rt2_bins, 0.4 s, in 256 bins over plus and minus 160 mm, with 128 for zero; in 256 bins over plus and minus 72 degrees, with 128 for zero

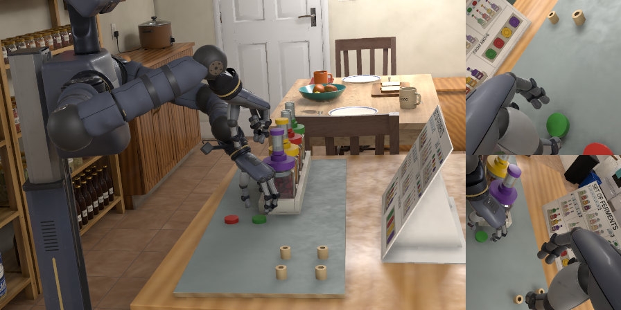R 460 -412 284, 0 1 -100, 77 64 1, 50, tips 15 15 125, 23 79 125, 6 79 126, -10 41 66, -22 39 60. L 480 -231 58, 0 1 -100, -76 65 1, 50, tips 15 -14 124, 23 -79 126, 7 -79 125, -10 -41 66, -21 -40 59. Base. Camera 399 -1856 669, 2 96 -28, 100 -4 -8

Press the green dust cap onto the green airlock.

0 128 128 128 128 128 128 122 128 128 128 128 128 128 128 128 128 128 128 128 128 128 128 128 128 121 128 128 128 122 128 128 128 128 128 128 128 128 128 128 128 128 128 128 128 128 128 128
